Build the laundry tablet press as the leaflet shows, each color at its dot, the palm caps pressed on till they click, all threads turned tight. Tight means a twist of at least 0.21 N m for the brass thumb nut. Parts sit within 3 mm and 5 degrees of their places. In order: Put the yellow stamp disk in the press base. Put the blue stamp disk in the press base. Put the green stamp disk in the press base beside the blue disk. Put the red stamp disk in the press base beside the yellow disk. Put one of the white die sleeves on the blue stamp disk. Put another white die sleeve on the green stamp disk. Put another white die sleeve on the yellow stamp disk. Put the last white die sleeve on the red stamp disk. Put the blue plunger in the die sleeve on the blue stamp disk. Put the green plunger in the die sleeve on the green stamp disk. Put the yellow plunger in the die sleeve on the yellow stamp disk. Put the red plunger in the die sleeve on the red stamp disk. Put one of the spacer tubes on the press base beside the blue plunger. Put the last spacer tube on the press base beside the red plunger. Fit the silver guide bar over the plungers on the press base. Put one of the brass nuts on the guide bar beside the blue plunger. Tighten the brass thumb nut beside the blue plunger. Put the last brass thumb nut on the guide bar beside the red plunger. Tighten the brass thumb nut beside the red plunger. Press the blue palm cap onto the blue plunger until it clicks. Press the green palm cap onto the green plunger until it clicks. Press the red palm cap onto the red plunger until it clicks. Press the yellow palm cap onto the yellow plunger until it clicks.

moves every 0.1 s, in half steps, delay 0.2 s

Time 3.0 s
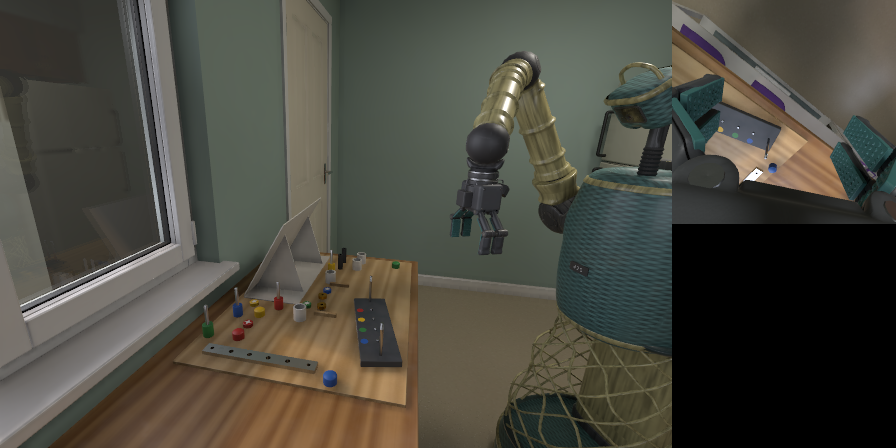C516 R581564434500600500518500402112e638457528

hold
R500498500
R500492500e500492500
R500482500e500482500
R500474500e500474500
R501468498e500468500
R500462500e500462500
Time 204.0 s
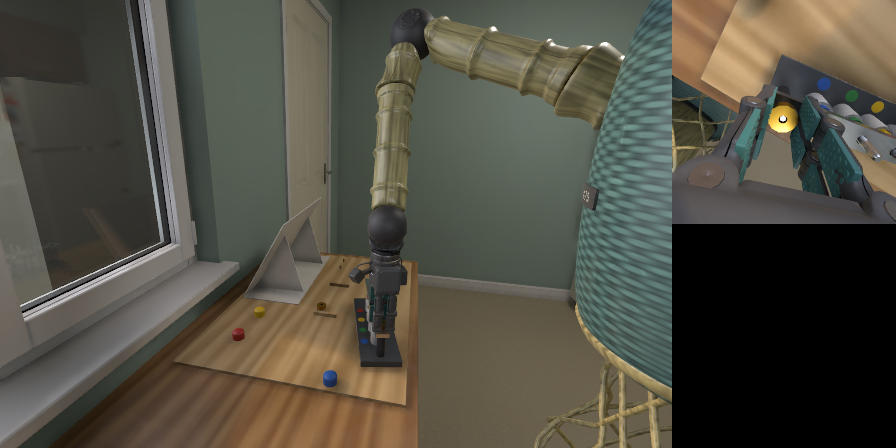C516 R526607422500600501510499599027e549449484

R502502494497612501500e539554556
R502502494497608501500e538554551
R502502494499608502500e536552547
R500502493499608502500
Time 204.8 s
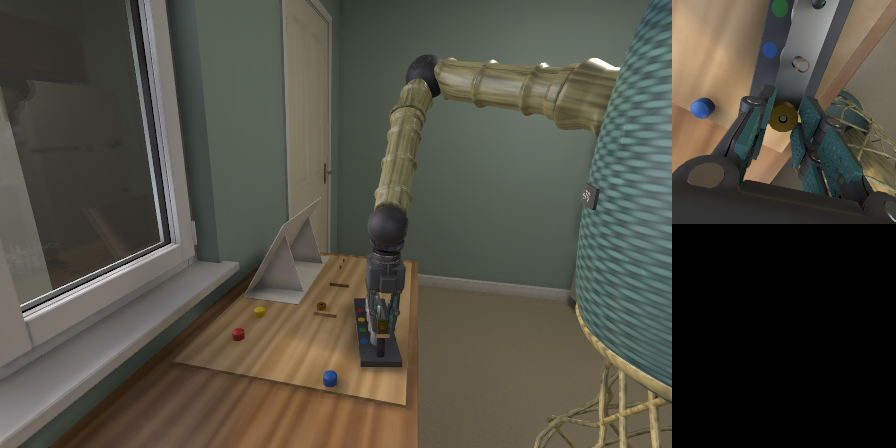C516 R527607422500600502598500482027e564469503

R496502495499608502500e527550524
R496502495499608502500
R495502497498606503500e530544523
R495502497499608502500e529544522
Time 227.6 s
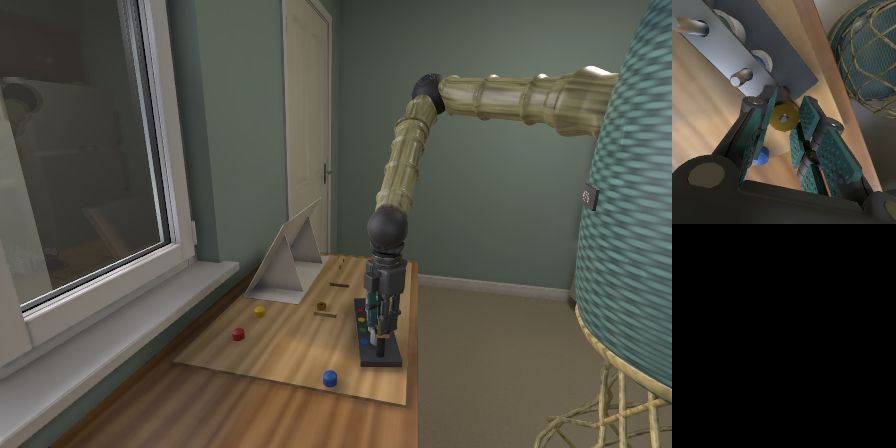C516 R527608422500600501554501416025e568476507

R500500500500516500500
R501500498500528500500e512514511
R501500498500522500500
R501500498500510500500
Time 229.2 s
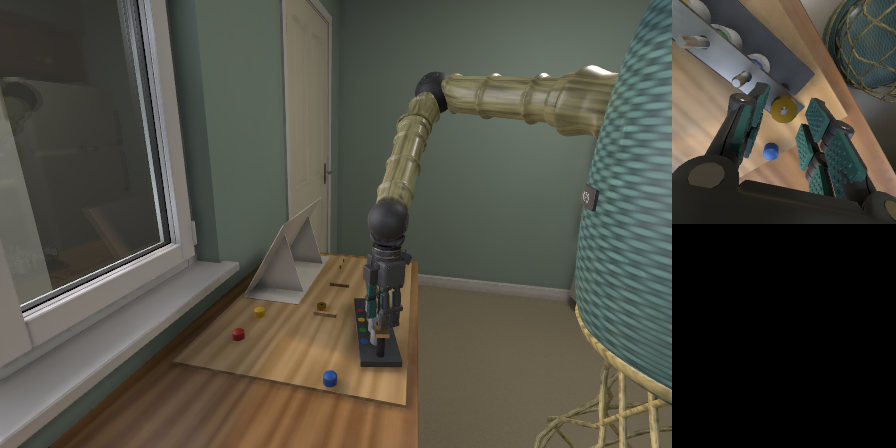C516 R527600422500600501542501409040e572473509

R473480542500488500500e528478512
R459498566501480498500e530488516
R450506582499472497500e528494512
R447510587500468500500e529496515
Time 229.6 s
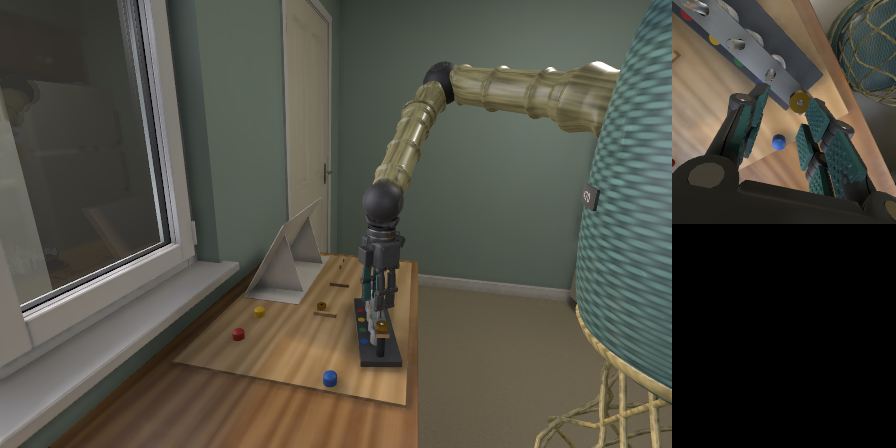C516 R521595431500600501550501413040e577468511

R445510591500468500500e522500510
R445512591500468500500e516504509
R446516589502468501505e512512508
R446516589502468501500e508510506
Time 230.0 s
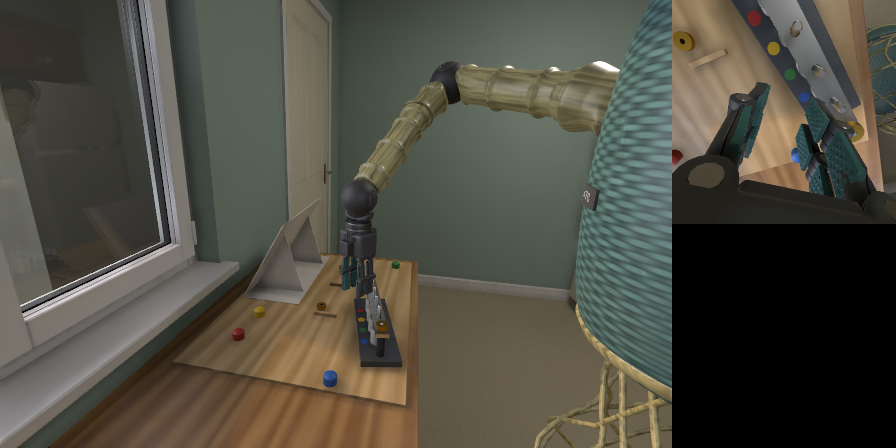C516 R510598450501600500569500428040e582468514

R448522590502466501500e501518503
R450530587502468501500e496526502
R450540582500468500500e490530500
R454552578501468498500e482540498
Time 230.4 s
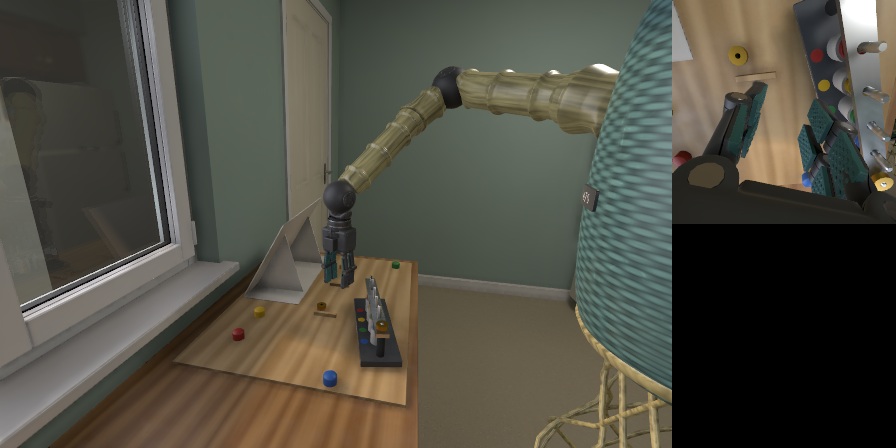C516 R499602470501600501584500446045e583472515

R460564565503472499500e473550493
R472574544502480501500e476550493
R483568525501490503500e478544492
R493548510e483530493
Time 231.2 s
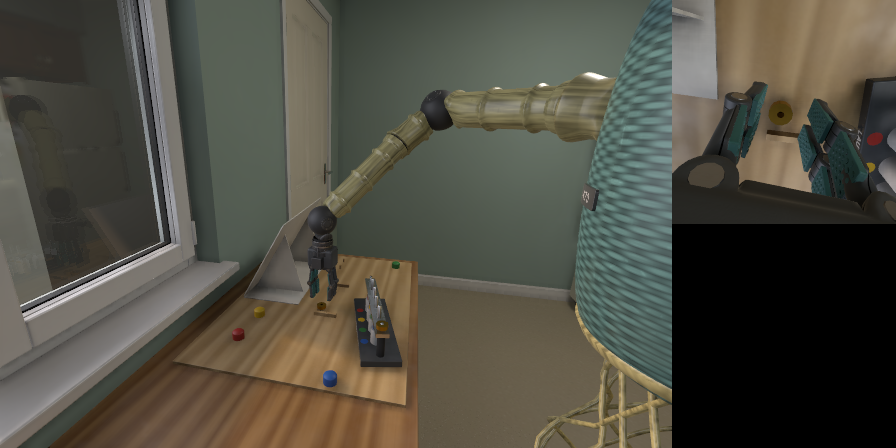C516 R489623486501600501594499466045e576487513

hold
R501506498
R501516498
R500530500500502500500
R498538499
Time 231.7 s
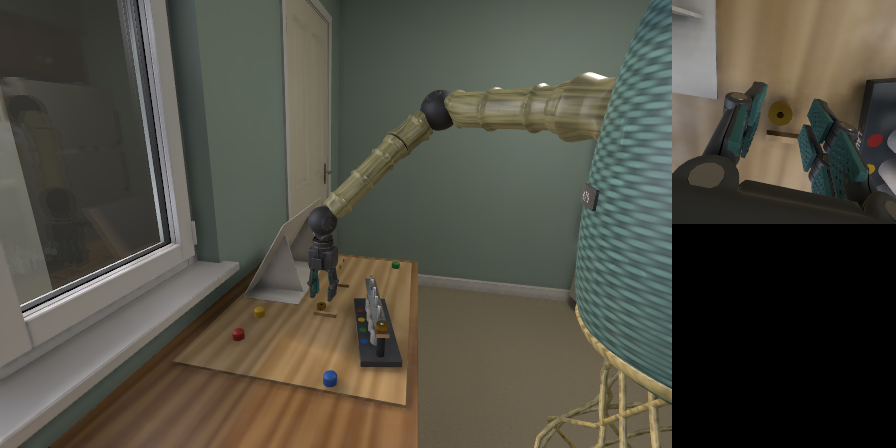C516 R489624486501600501594500466045e575487513

R500534500
R500520500e496516499
R501508498502500501500e499508502
Re499502502
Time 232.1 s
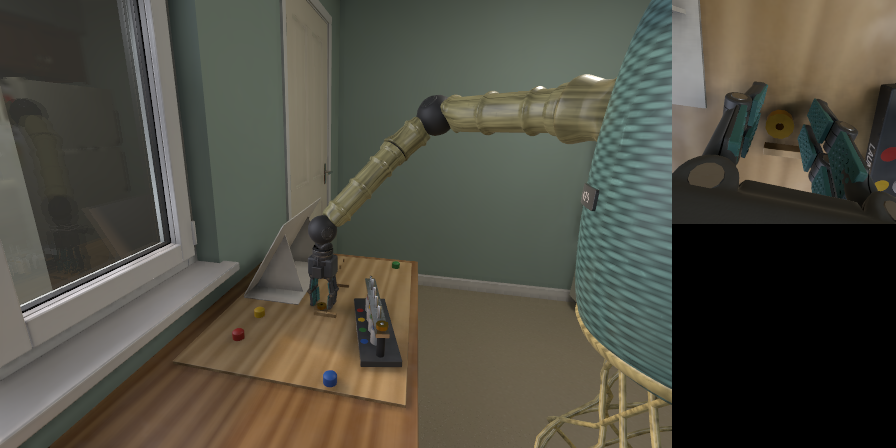C516 R489631486501600501594500465045e573491511

hold
R498500499500500500460
R498500499500500500460
R501500498500500500460
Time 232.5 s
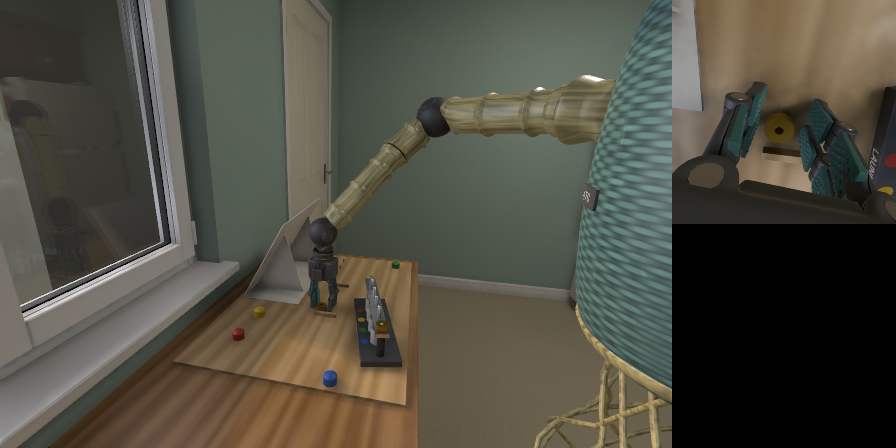C516 R489632486500600502594500465045e573492511

R501498498
hold
hold
hold
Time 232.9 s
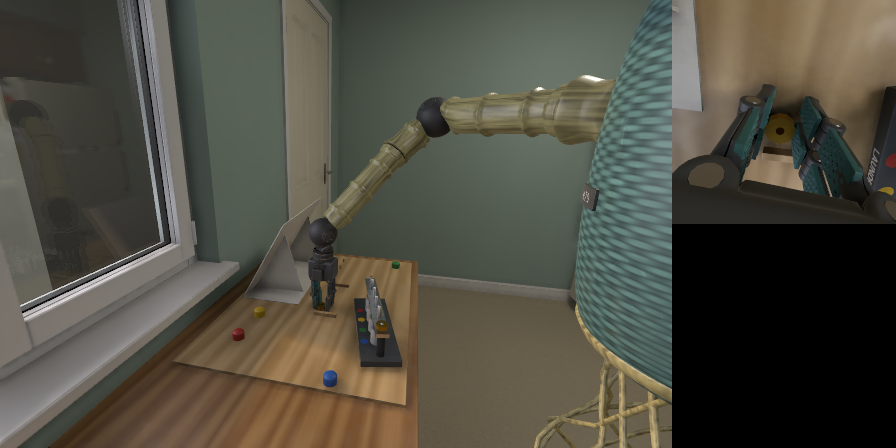C516 R489632486500600502594500465028e573492511

R500484500
R501466498500498500500
R507438497500488500500e525464513
R514416500500476500500e542452520
R526410501500454500500e548448521
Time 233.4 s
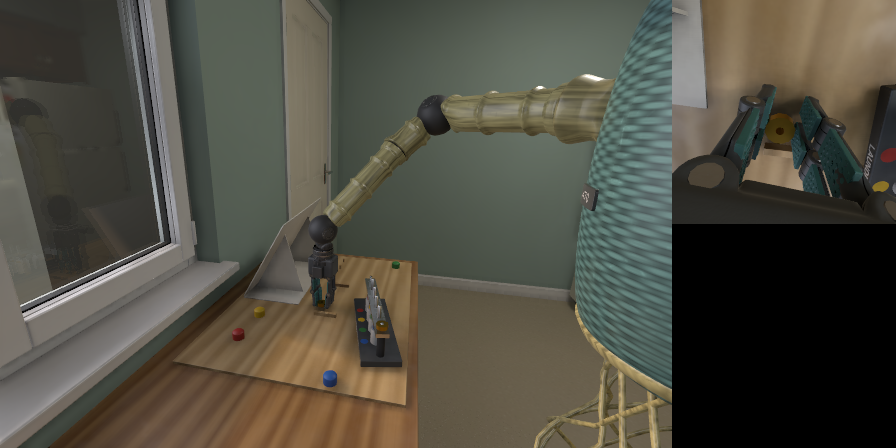C516 R490625486500600502595500469028e576487513

R538420502501436498500e557450523
R549434502501428498500e563460524
R563448504501426498500e574470527
R573460504500426500500e581476527
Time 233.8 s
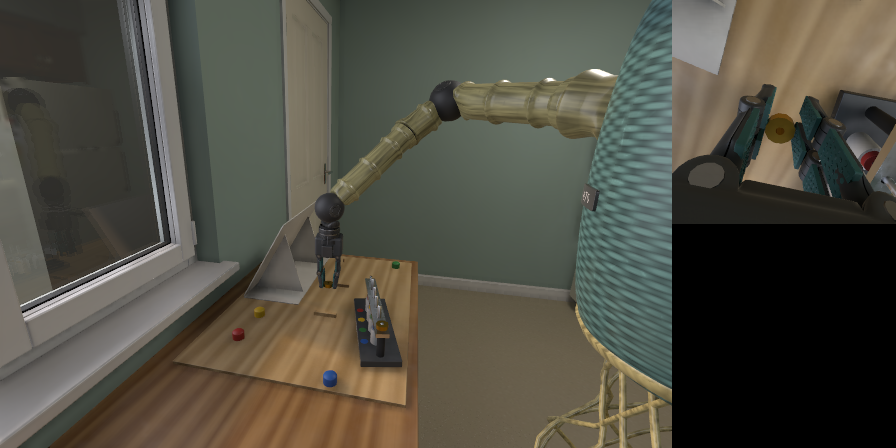C516 R498608486499600503599501511028e588477518

R581474505498428499500e581486524
R584482505501434498500e580492521
R580490504501444498500
R561502503500466500500
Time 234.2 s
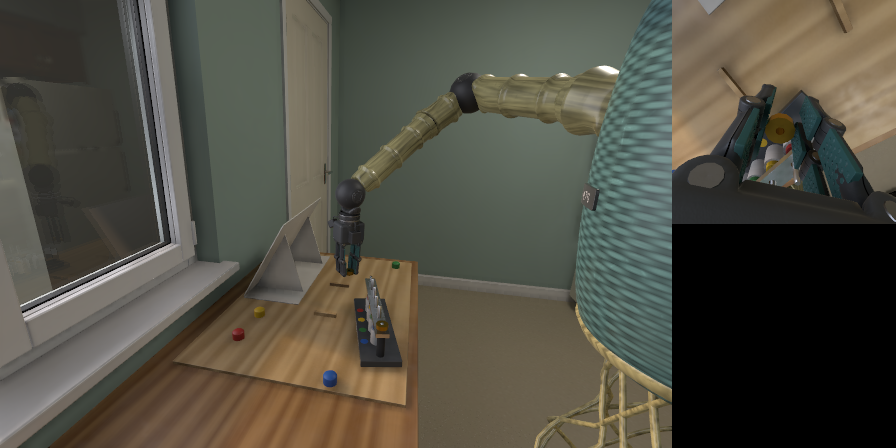C516 R512601487498600502584501555028e606473523

R538510502498488499500
R516508501
hold
R499500497
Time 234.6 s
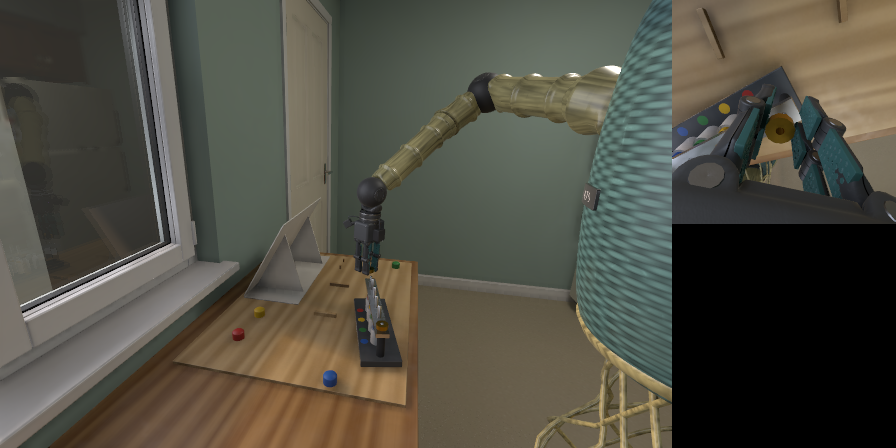C516 R524602488498600502570500572028e615473525

hold
hold
hold
R500500500
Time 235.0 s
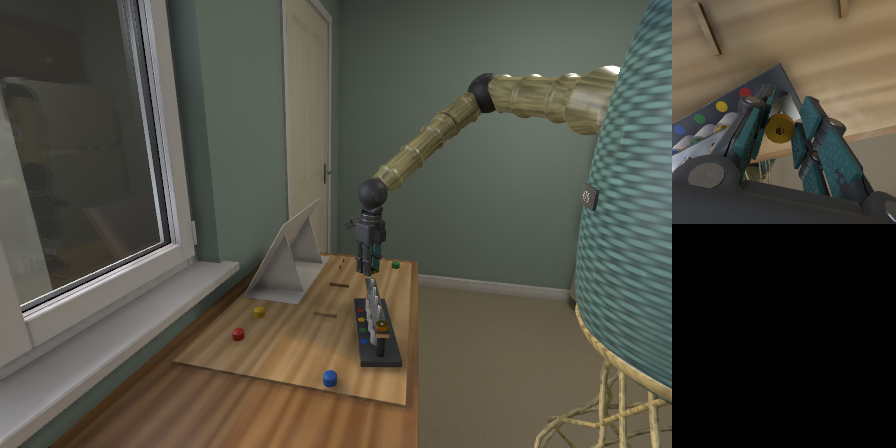C516 R524602488498600502570500571028e614473525

R500504500
R502508501
R500508500
R498508499
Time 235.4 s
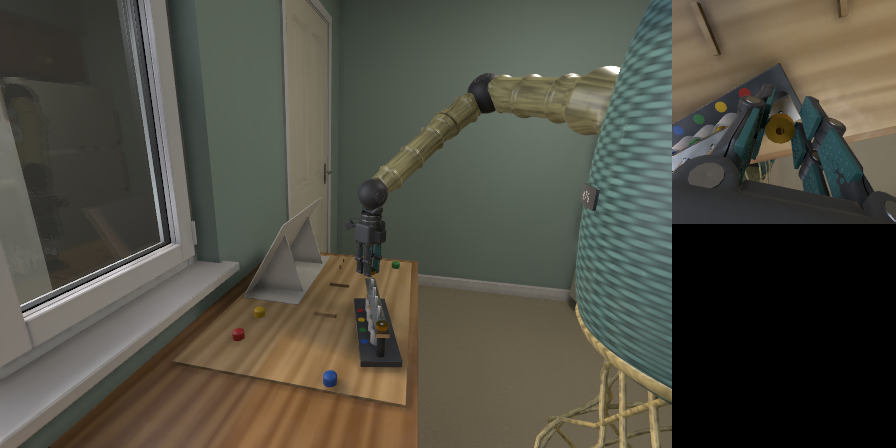C516 R524603488498600502570500571028e614474525

R498508499
R501508498
R501510498
R498512499
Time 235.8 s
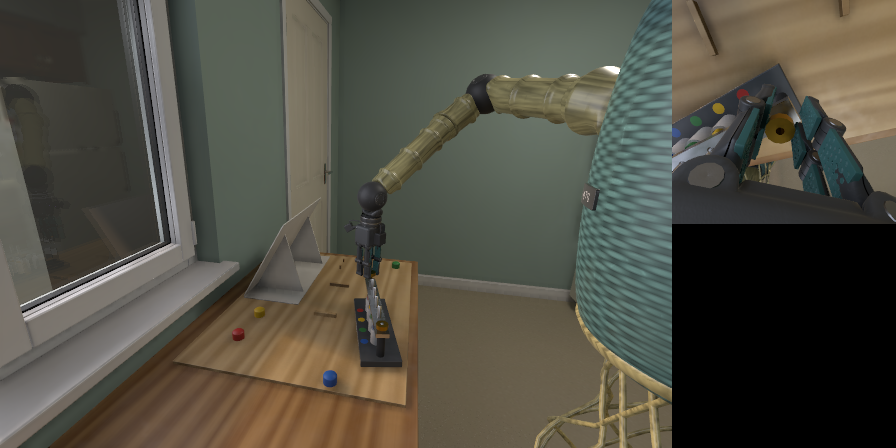C516 R524605488498600502570500571028e613474525

R498510499e497510501
R501506498
hold
R499498497500500500500
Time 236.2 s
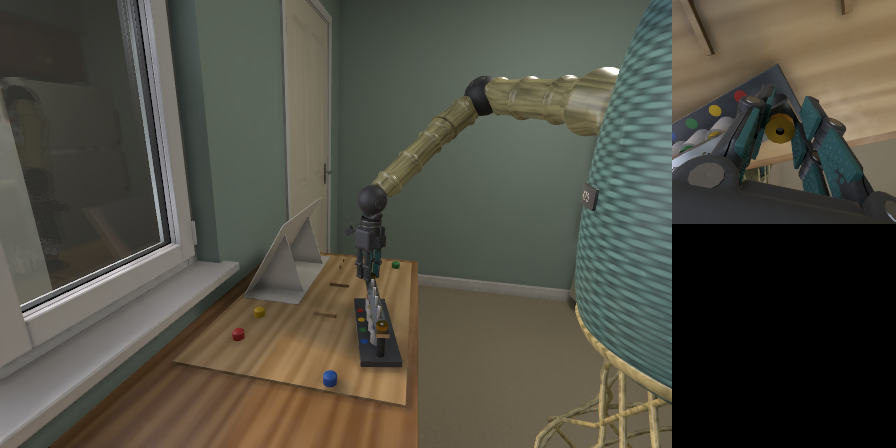C516 R524608489498600502570500571028e612476525

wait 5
R499498497500500500512
hold
hold
hold
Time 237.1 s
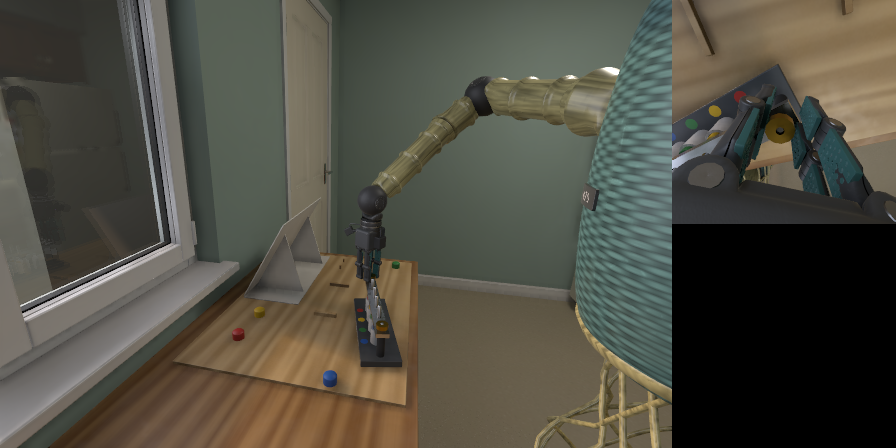C516 R524607488498600502570500572033e612475525

R500496500
R500486500
R501476498500504500500
R503472495500524500500
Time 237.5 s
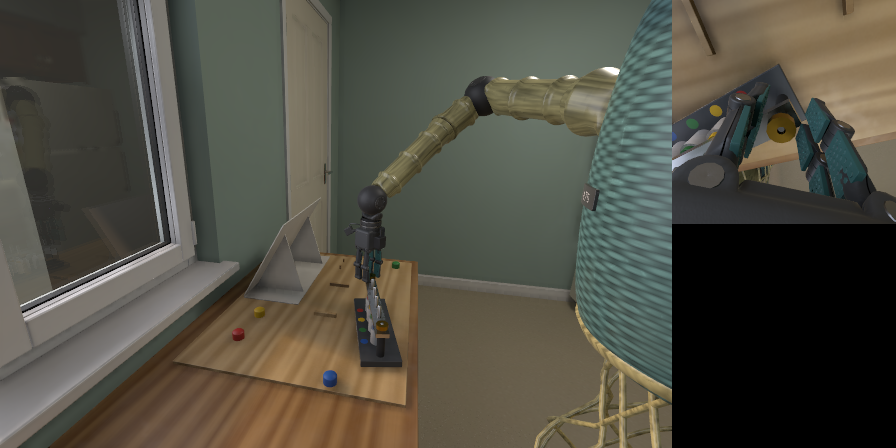C516 R524607488498600502570500571040e613475525

R506476492500546500500
R507490490498558499500e511502502
R510504490498564499500e508512503
R508514491498568499500e505514503
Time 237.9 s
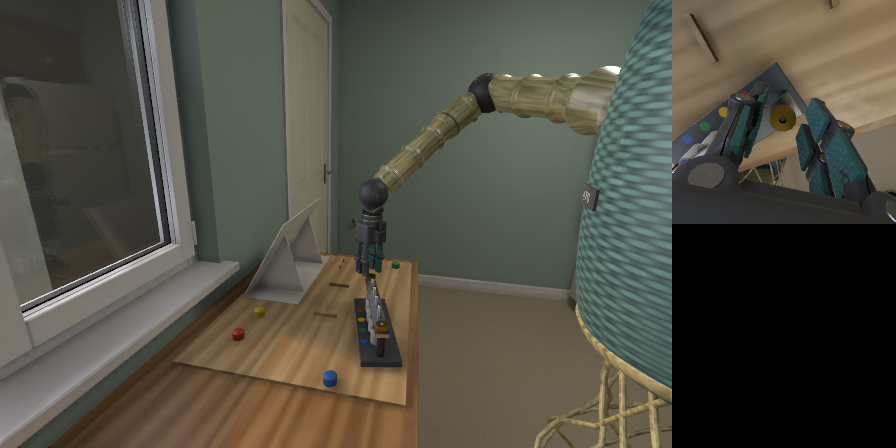C516 R525602487498600502584500554040e615473525

R506516495497564501500e497512501
R503518495500546500500e499512502
R502520497500526500460e493512500
R502512497500512500500e497506501
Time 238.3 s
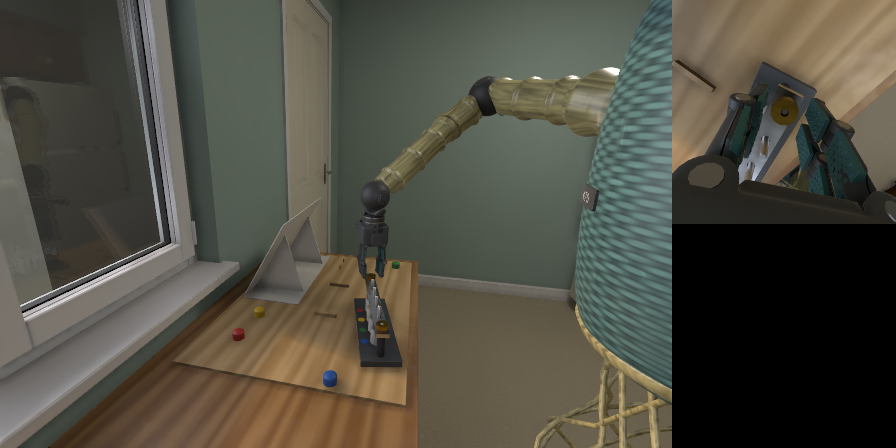C516 R526605486499600501600501507040e615476525

R500502500
hold
hold
hold
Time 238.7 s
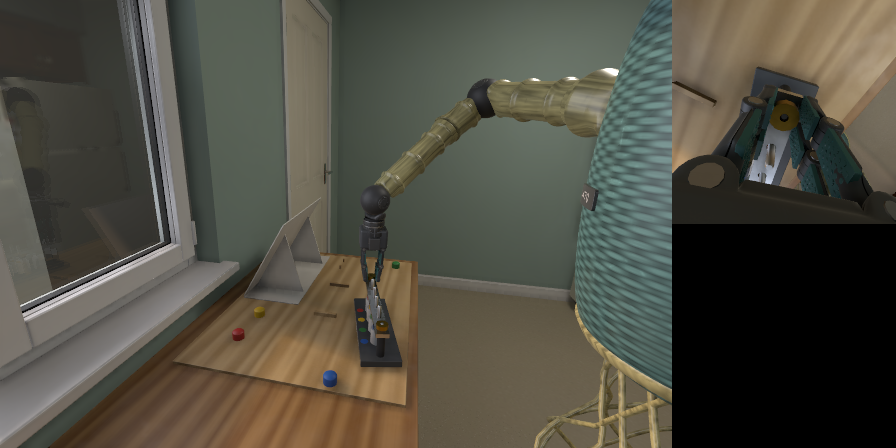C516 R526607486499600501600501501025e615477525

R502500497500526500500
R502500497500556500500
R502502497500582500500e508512503
R502502497499598502500
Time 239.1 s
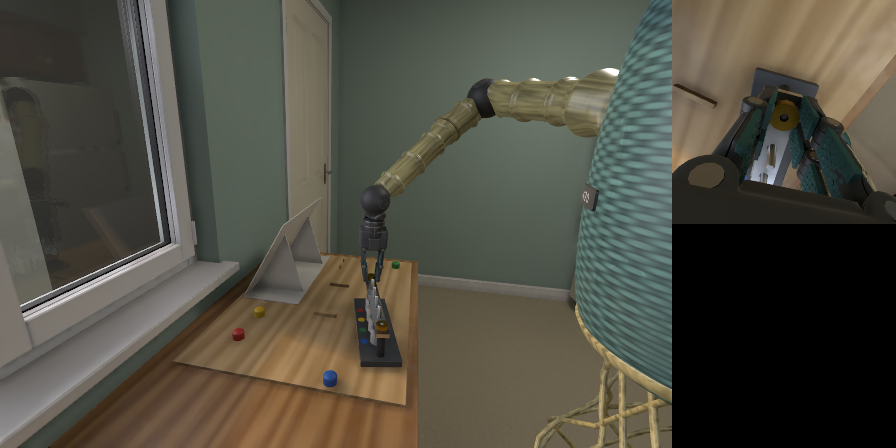C516 R526607486499600501598501481025e615477525

R502502497499604502500e508512503
R502502497499606502500
R502502497498606499500e508510503
R502502497498606499500
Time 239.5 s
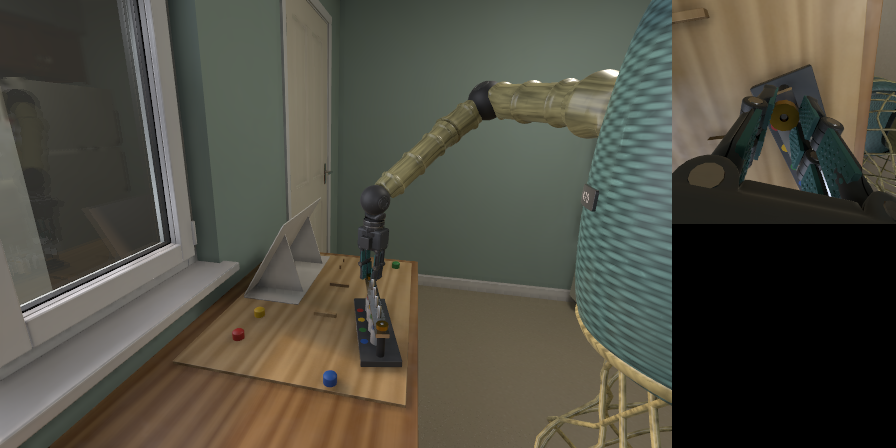C516 R526607486499600501559502419025e616479526

R503502495500606500500e512516504
R503502495499606502500
R503502495497606501500
R503502495498606499500e508512503
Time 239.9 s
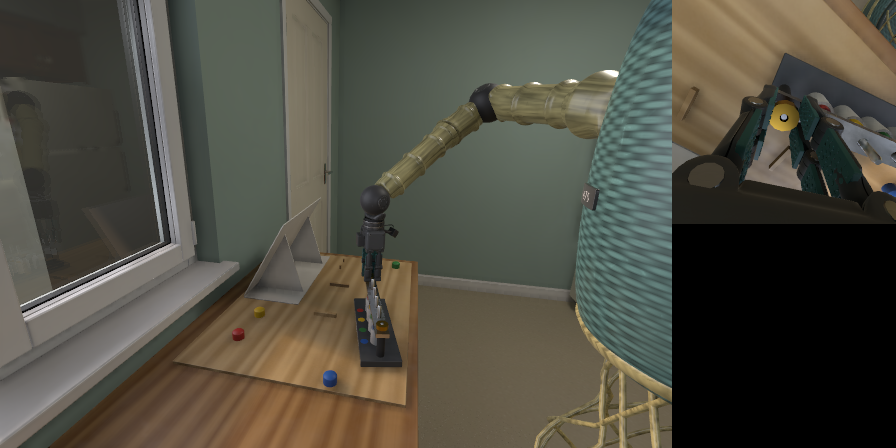C516 R526607486499600501494501400025e618482526

R503502495498604499500
R503502495497606501500
R503502495497606501500e504510501
R503502495497606501500e511514502
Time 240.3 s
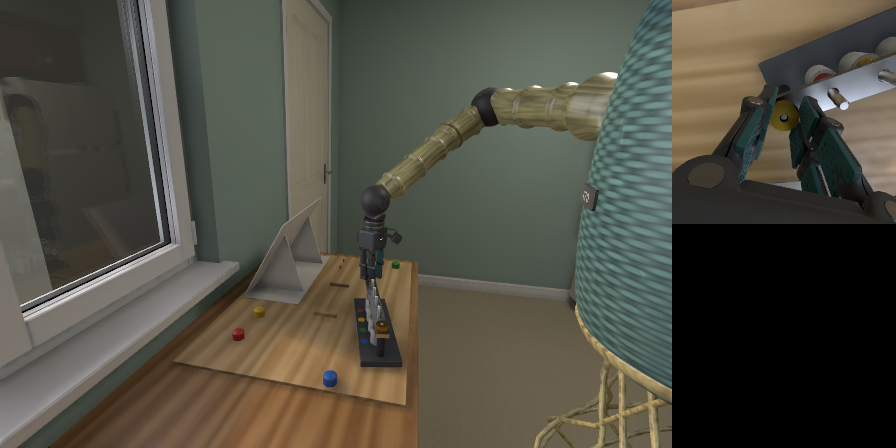C516 R526607486499600501425500433025e619483526

R503500495497606501500
R503500495499606502500e509512501
R501500496500602500500
R501500496499586502500e504510501
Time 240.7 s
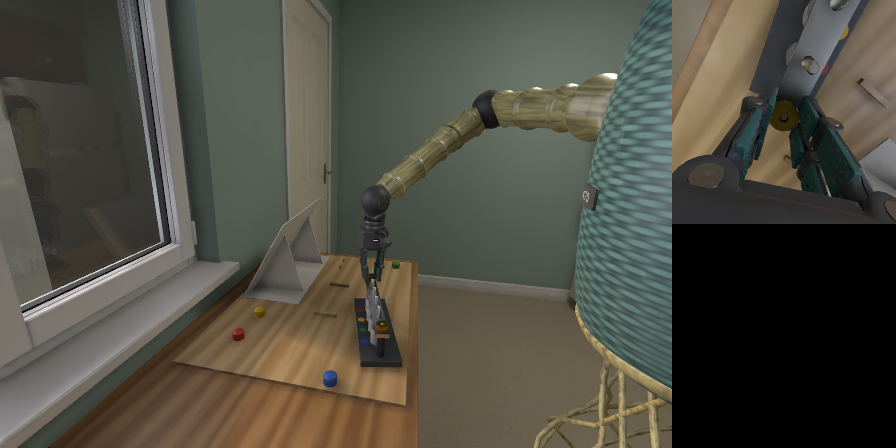C516 R526607486499600501400499506025e620485527

R502500497499564502500
R502500497500534500500
R502500497500512500500
hold
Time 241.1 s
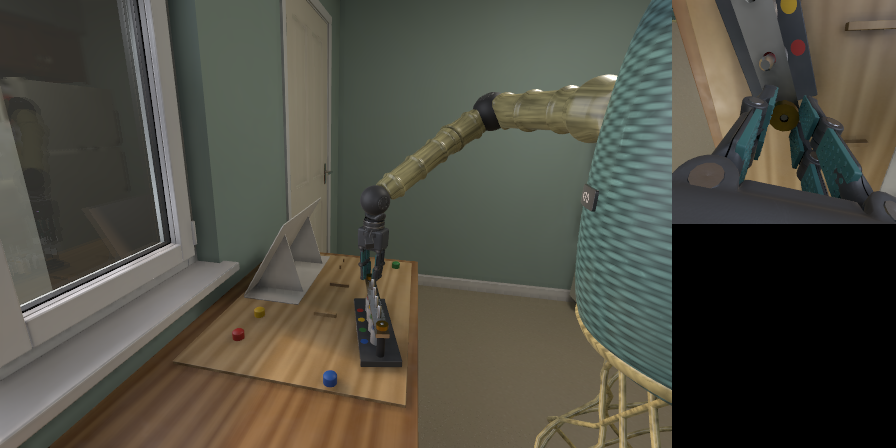C516 R526607486499600501419499559025e621486527

hold
R502500497500472500515e504506501
R502500497500442500500
R501498496500418500500
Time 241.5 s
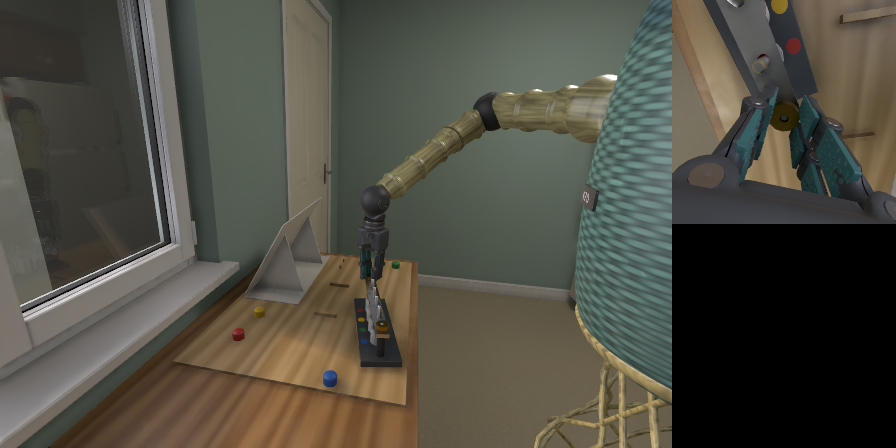C516 R526607486499600501416499555028e621487527

R499496497500404500500e494492498
R498496499501398498500
R500498500501398498500e496492499
R500498500500398500500
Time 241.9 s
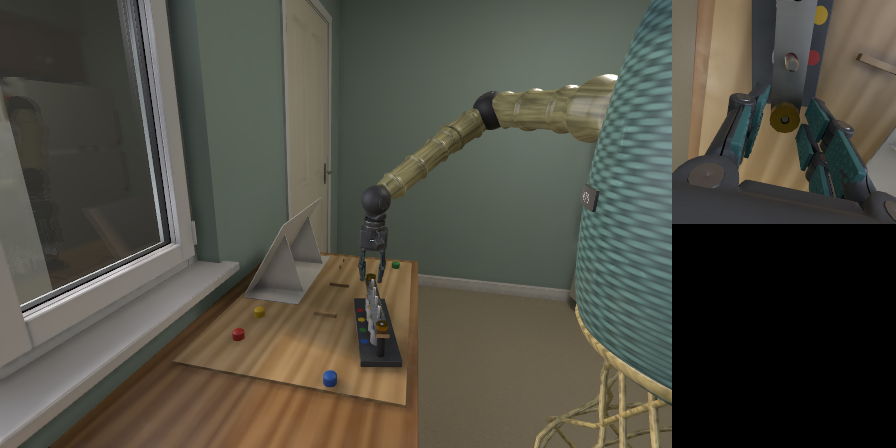C516 R527607486499600501400499500040e620485527

R501498498500398500500
R498498499501398498500e496492499
R498498499501398498500
R499500497500400500500
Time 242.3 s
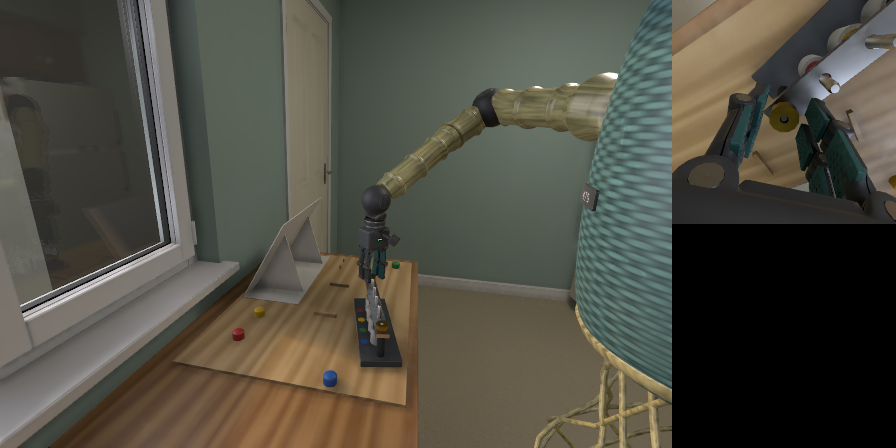C516 R527607486499600501428500431040e619483526

R499498497500400500500e496490499
R500498500501398498500
R500498500501398498500e496492499
R498500499500398500500
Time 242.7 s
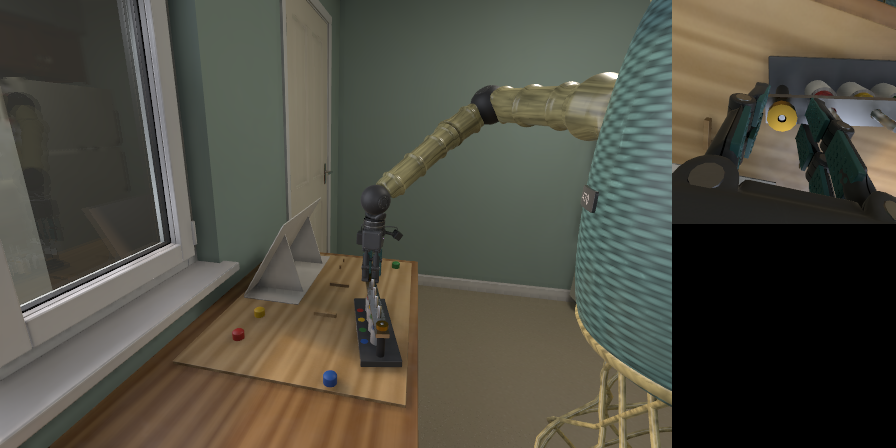C516 R527607486499600501494501400040e618481526

R501500498500398500500
R501498498502398501500e492490497
R499498497502398501500
R501500498501398498500e494494498
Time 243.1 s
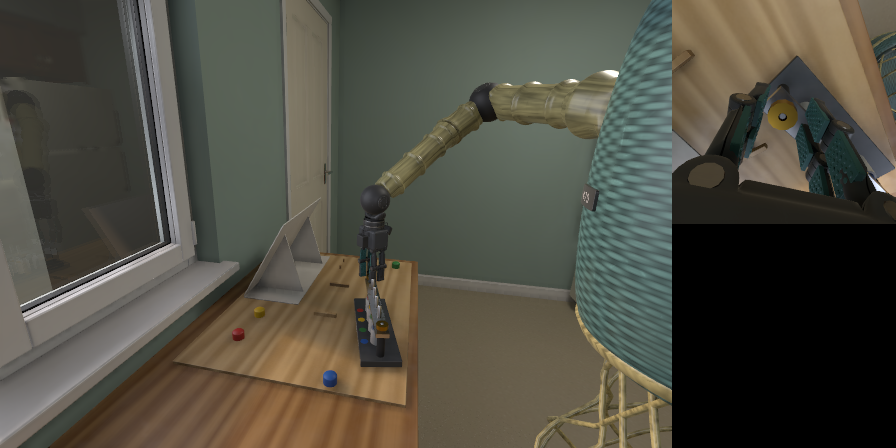C516 R527607486499600501565501424040e617479526

R498500499501398498500
R500500500500398500500e492494497
R500498500500398500500
R501498498500400500500e498494499
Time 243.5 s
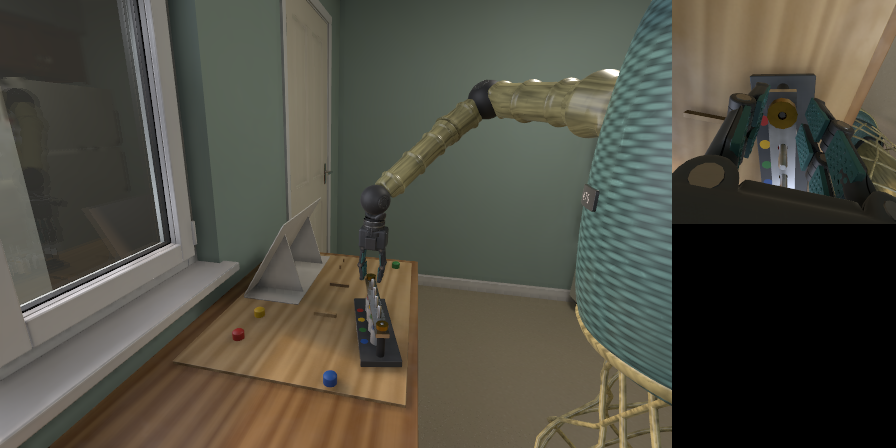C516 R526607486499600501600501490040e615477525

R498498499500398500500
R501500498501398498500e494494498
R498500499501398498500
R499500497500398500500e494492498
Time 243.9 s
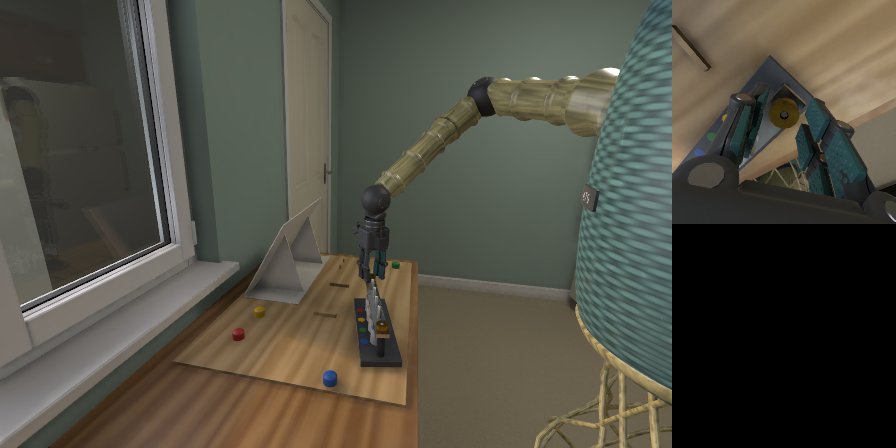C516 R527606486499600501579500561040e614475525

R498498499500398500500
R501498498500408500500e498492499
R500498500500422500460
R501500498500466500500
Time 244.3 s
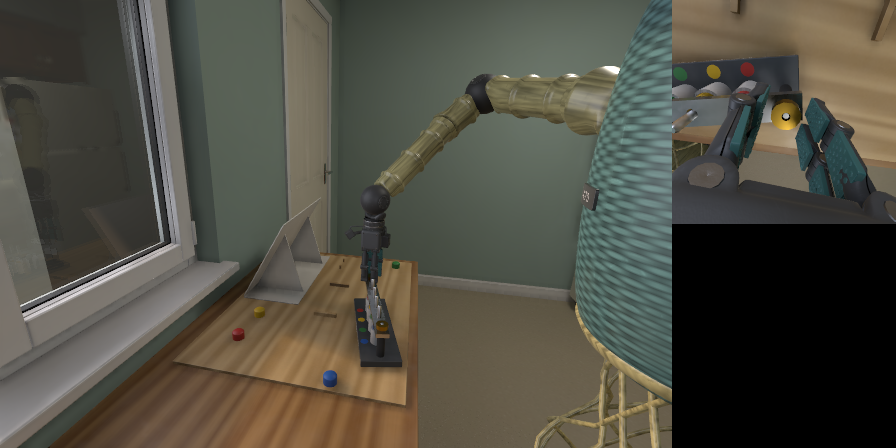C516 R526607486500600501516499599040e612473524

R498500499500520500500e502504501
R501500496500564500500
R501500496500590500500e503510502
R501500496500602500500
